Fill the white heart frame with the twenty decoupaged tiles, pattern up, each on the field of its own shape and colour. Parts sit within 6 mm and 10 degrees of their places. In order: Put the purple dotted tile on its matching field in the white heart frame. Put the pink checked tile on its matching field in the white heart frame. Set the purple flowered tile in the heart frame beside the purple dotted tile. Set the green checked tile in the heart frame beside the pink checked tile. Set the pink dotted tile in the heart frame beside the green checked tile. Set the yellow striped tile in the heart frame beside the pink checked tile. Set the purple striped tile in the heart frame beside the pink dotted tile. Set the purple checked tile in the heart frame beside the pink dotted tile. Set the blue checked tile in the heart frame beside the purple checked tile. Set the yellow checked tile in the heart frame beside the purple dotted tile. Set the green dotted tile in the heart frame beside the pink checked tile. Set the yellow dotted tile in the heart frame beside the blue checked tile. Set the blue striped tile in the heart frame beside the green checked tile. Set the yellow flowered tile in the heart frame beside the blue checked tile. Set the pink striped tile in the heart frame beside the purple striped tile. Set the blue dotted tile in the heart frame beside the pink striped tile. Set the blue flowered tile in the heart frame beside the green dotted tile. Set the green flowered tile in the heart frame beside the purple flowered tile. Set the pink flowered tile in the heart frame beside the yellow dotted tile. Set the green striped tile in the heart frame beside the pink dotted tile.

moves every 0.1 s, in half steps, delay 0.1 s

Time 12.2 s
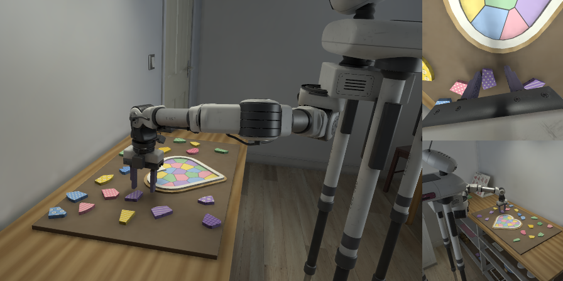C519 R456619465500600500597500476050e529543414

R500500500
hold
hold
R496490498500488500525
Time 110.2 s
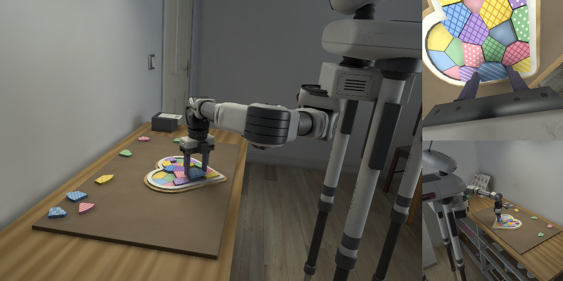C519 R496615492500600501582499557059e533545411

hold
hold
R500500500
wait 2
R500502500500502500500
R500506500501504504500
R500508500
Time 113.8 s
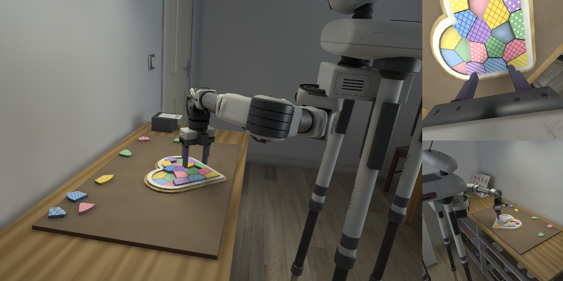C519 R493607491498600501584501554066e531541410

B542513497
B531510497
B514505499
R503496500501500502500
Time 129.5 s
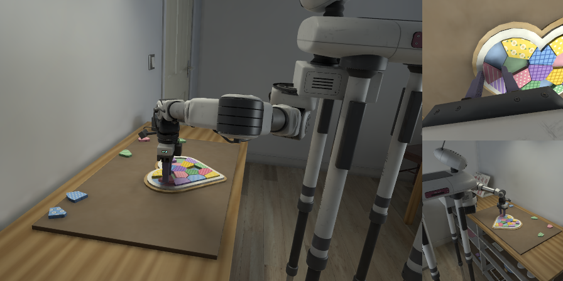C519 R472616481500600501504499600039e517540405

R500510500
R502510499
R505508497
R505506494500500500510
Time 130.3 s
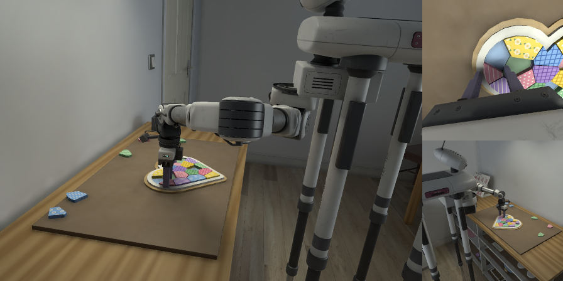C519 R473619480500600501503499600049e518541404

hold
hold
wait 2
R500490500
R499478498500500500512
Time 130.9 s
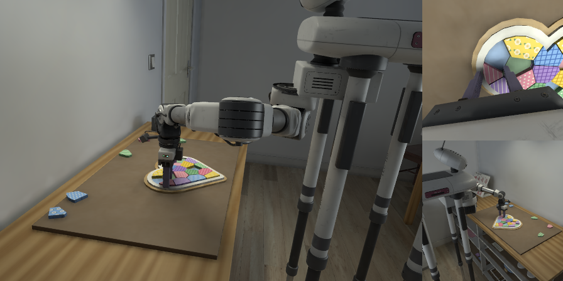C519 R473619480500600501504499600047e518541404

R484470492500504500500
R464470484499506498500
R437474474499510498500
R418482465500514500500
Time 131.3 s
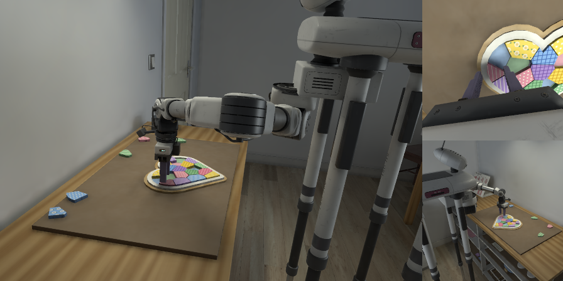C519 R469614479500600500506500600048e518539405

R404490458500518500500e475522510
R394494455500520500500
R387498453499520498500
R387500453499520498500
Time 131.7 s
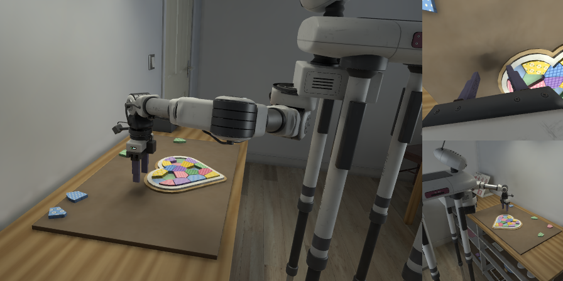C519 R450611471500600501518499598059e513542407

R387504453500520500500
R390508453498520501500
R398516457498518501500
R412522462498516501500
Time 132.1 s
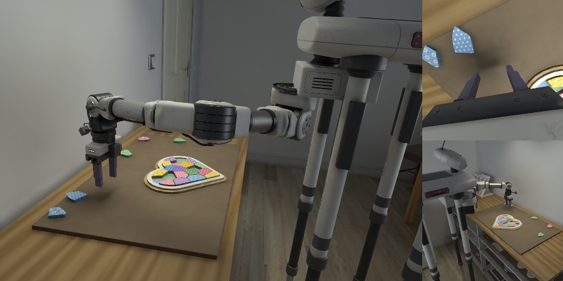C519 R423612460501600501534499594059e500547418

R433526472498512501500
R453526479498508501500
R473522490
R487514495500502503500
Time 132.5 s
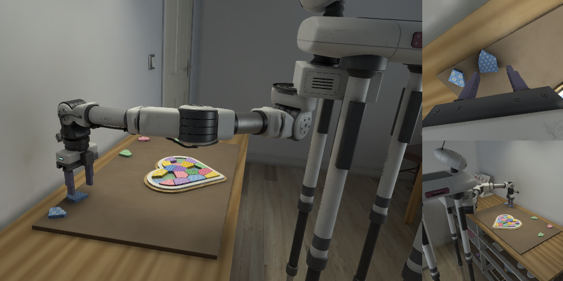C519 R411616455502600501541499591059e494551423

R494508499
hold
R500502500500500500500
R500500500
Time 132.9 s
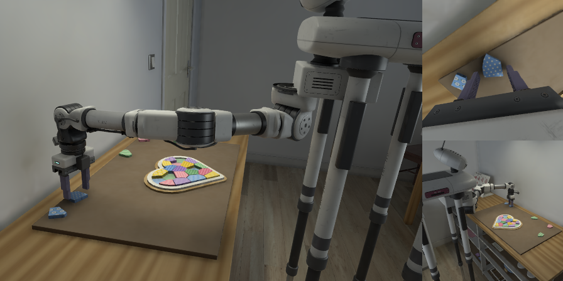C519 R409618454500600501542499591059e493553424

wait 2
R498506501
R498512501
R498514501
R500512500
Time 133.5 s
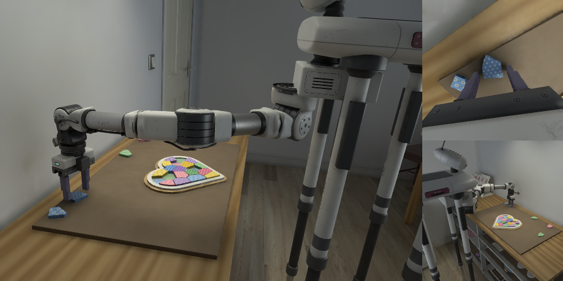C519 R409620454501600501542499591059e493553424

hold
hold
R499500498500500500480
hold
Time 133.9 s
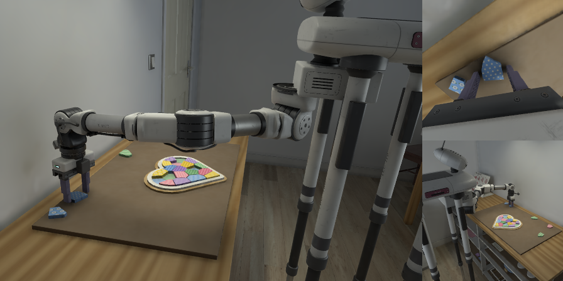C519 R409621454501600501542499591059e493554424

R500502500
hold
hold
hold
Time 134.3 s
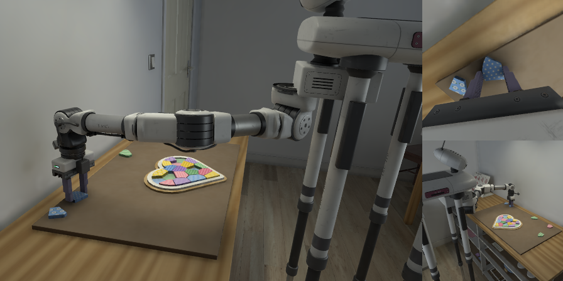C519 R409621454501600501542499591044e493554424

R500502500500500500494
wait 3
R500488500
R503474500
R516462508500502500500
R533460518500504500500
R554466530500506500500
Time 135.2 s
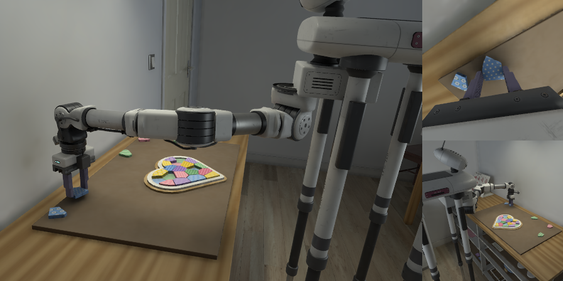C519 R410617455501600500542499591044e494551423

R572474539502508499500
R587484546502508499500
R596492552502510499500
R600498554502510499500
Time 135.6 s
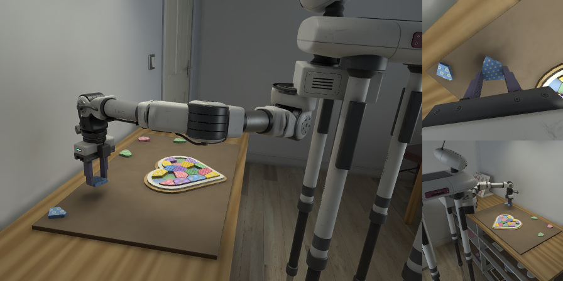C519 R427611463500600500548500588044e504545414

R601500555500510497500
R603502554500510497500
R601506555502510499500
R592510550502510499500
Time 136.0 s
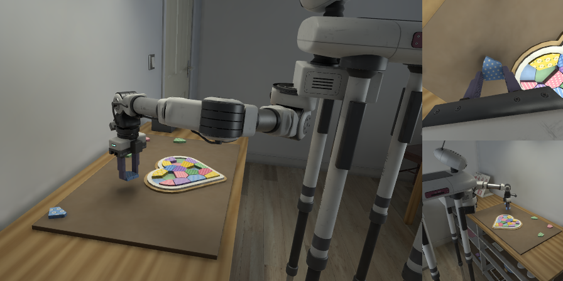C519 R446611473501600500554499584044e509543410

R580514543502508499500e510506493
R560516533500506500500
R542516524500504500500
R525514514
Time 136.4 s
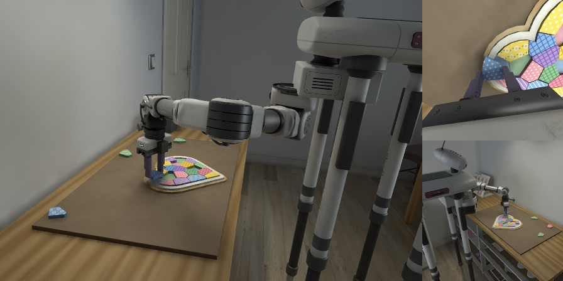C519 R464614483501600500559499581044e512543408

R513510508502502499500
hold
R500502500
hold
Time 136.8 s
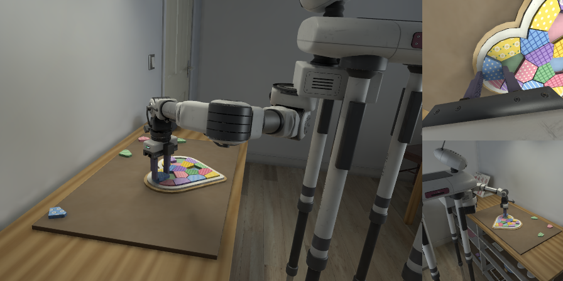C519 R467615484501600501560499580044e512543408

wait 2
R500502500
R500504500497500500500
R500506500
R500506500498500501500
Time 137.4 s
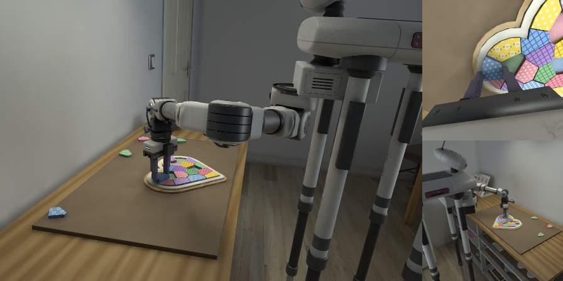C519 R467616484501600500560499580044e512544408

R500508500
R500510500
R500510500
R500508500500502500500
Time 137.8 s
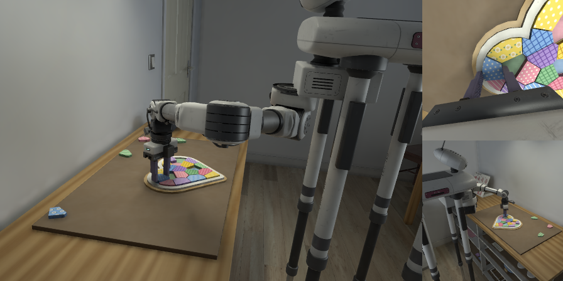C519 R467618484501600500560500580044e511544408

R500506500
R500504500
hold
hold
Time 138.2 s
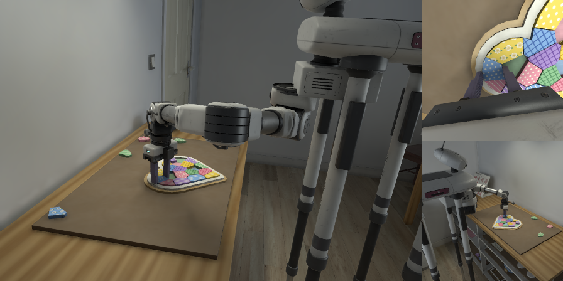C519 R467619484501600500560500580044e511545408

hold
R499500498500500500510
R499500498500500500508
hold
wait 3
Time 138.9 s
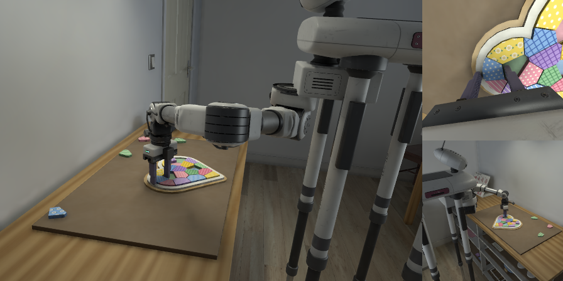C519 R467619484501600500560500580052e511545408

R501494502
R501484502
R493476493500500500503
R479472481
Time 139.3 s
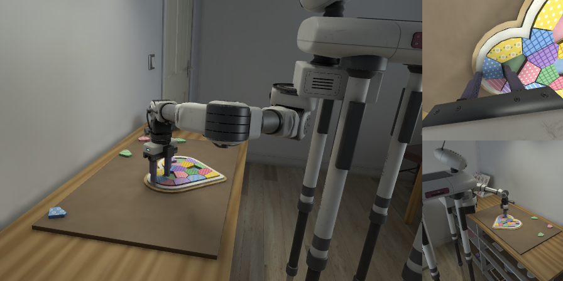C519 R467617484501600500560500580052e511544408

R460472465
R441478449
R426484435500502500500
R416490425
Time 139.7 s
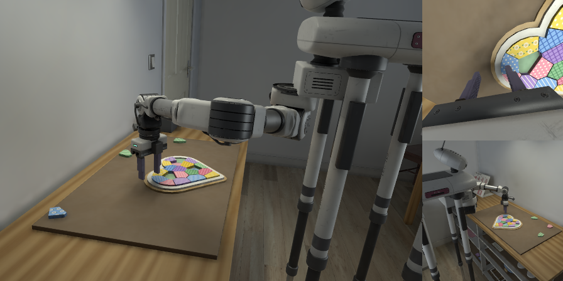C519 R457612476501600500561500580055e513542407

R412496418
R409500418500502500500
R409500418
R409502420
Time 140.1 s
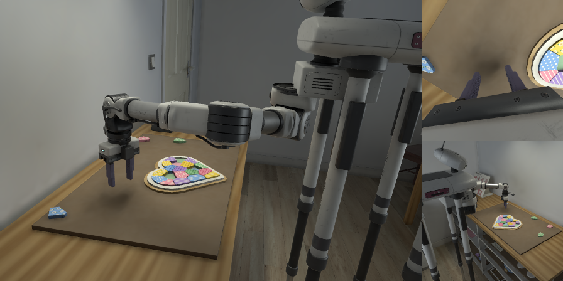C519 R435611457501600501562499579055e510545409

R409502420
R410506419498502501500
R415512423
R424520432500502500500
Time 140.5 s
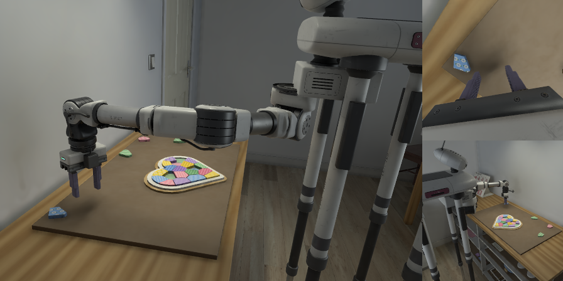C519 R418611442501600501562499578055e504548413

R437524447
R455528461
R470524475
R483518487
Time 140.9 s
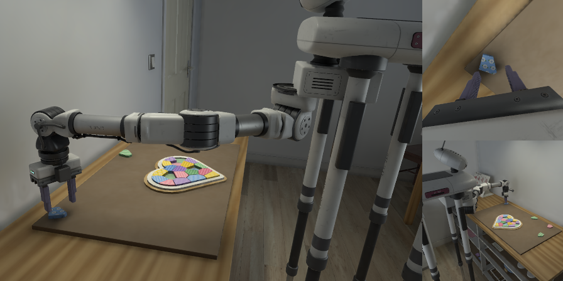C519 R406617431502600501563498578055e496553421

R492510496
R497506500
hold
hold
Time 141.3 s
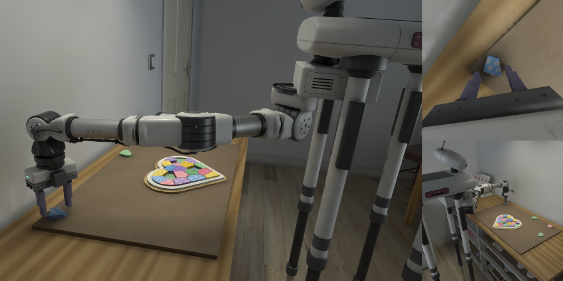C519 R405619430501600501563499578055e494555423

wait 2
R500506500
R500510500500502500500
R500512500
R499510498500500500480
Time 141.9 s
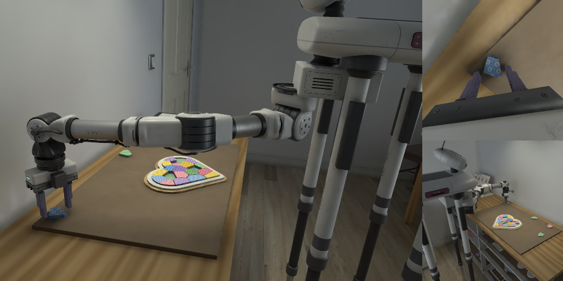C519 R405620430501600501563499577055e494555423

hold
R500504500
hold
hold
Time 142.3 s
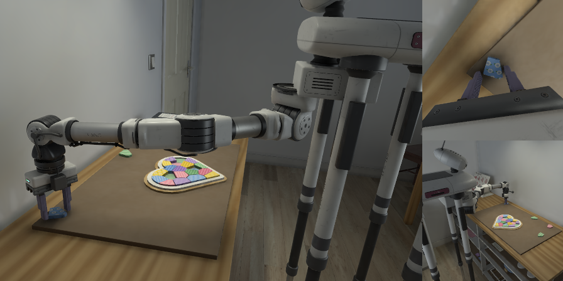C519 R404621430501600501563499577042e494556424

hold
R500486500
R501474502500502500495
R514464512500512500500
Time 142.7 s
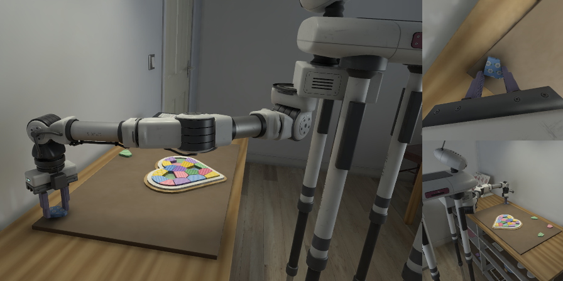C519 R404619430501600501563499577039e494556423

R529462526500526500500
R547466545500542500500
R563476561502554499500
R574486572502564499500
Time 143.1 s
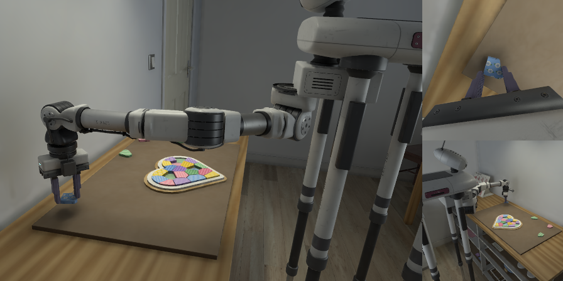C519 R412612437500600500579500561039e498551418

R581492579502572499500
R588498585502576499500e538496468
R588500585502576499500e529504475
R588500585500576497500
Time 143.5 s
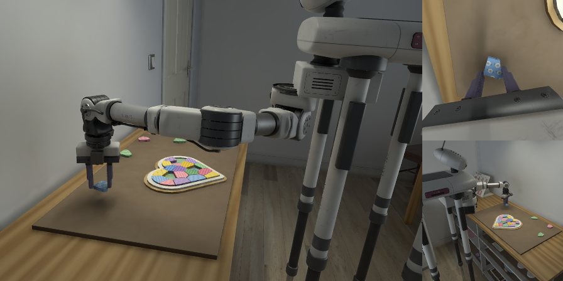C519 R430611454500600500599500513039e508548410

R588500585500576497500
R589502586502576499500
R588500585503576498500
R586500586502578499500
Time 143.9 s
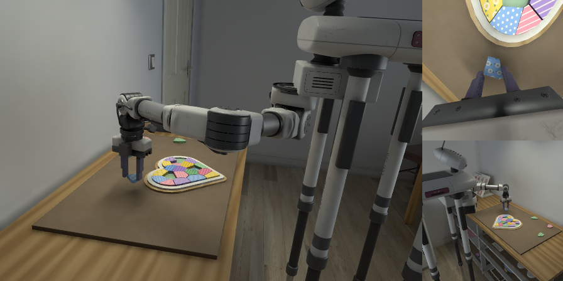C519 R449611471500600500591500458039e512548407

R587500588502578499500
R587500588502576499500
R586500586500576497500
R586502586502576499500
